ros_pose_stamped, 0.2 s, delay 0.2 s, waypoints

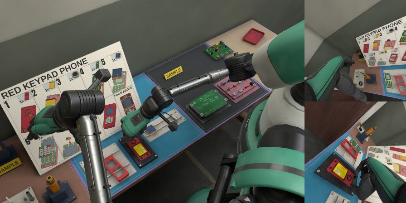R 464 -24 38, 19 -13 -97, 52 85 -1, 3, tips 18 33 107, 19 58 108, 6 44 65, -10 42 57, -22 41 52. L 520 224 349, 0 0 -100, -100 0 0, 96, tips 15 12 123, 21 -106 124, 4 -106 125, -13 -107 122, -28 -104 102. Base. Camera 164 511 956, 25 -60 -76, -91 -41 2
right_pose: {position: {x: 0.4643, y: -0.0242, z: 0.0380}, orientation: {x: 0.268, y: 0.957, z: -0.035, w: 0.110}}
right_gripper: {position: 0.0033}
right_thumb: {thumb_x: 0.0181, thumb_y: 0.0330, thumb_z: 0.1066}
right_index: {index_x: 0.0186, index_y: 0.0583, index_z: 0.1078}
right_middle: {middle_x: 0.0064, middle_y: 0.0444, middle_z: 0.0646}
right_ring: {ring_x: -0.0104, ring_y: 0.0423, ring_z: 0.0572}
right_little: {little_x: -0.0218, little_y: 0.0412, little_z: 0.0517}
left_pose: {position: {x: 0.5200, y: 0.2244, z: 0.3492}, orientation: {x: 0.706, y: -0.708, z: 0.002, w: 0.001}}
left_gripper: {position: 0.0960}
left_thumb: {thumb_x: 0.0151, thumb_y: 0.0120, thumb_z: 0.1231}
left_index: {index_x: 0.0211, index_y: -0.1057, index_z: 0.1242}
left_middle: {middle_x: 0.0040, middle_y: -0.1062, middle_z: 0.1253}
left_ring: {ring_x: -0.0125, ring_y: -0.1069, ring_z: 0.1216}
left_little: {little_x: -0.0281, little_y: -0.1044, little_z: 0.1022}
base: {forward: 0.0000, left: 0.0000, turn_left: 0.000}

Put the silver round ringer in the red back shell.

right_pose: {position: {x: 0.4640, y: -0.0231, z: 0.0278}, orientation: {x: 0.255, y: 0.960, z: -0.034, w: 0.115}}
right_gripper: {position: 0.0002}
right_thumb: {thumb_x: 0.0184, thumb_y: 0.0371, thumb_z: 0.1045}
right_index: {index_x: 0.0193, index_y: 0.0548, index_z: 0.1063}
right_middle: {middle_x: 0.0064, middle_y: 0.0446, middle_z: 0.0652}
right_ring: {ring_x: -0.0106, ring_y: 0.0425, ring_z: 0.0571}
right_little: {little_x: -0.0211, little_y: 0.0404, little_z: 0.0522}
left_pose: {position: {x: 0.5199, y: 0.2240, z: 0.3499}, orientation: {x: 0.707, y: -0.707, z: 0.000, w: 0.000}}
base: {forward: -0.0001, left: -0.0003, turn_left: 0.000}
